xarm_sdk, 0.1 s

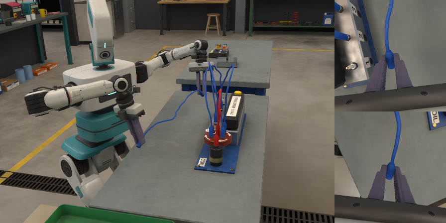R 430 -128 145, 18 17 -97, 98 1 19, 17. L 282 485 147, 21 -25 -95, -93 -34 -11, 18. Base. Camera 1429 -1024 826, -63 67 -38, 74 67 -4
right.set_servo_cartesian([430.0, -127.8, 144.6, 169.2, -9.6, 92.3])
right.set_gripper_position(116)
left.set_servo_cartesian([281.7, 484.8, 147.1, -173.3, -17.8, -71.9])
left.set_gripper_position(116)
base.move(0.0, 0.0, 0.0)

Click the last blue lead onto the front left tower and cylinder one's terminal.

right.set_servo_cartesian([438.2, -101.6, 159.4, 166.9, -18.0, 90.9])
right.set_gripper_position(2)
left.set_servo_cartesian([280.5, 496.0, 162.3, -173.3, -26.0, -69.1])
left.set_gripper_position(3)
base.move(0.1, 0.0, 0.0)
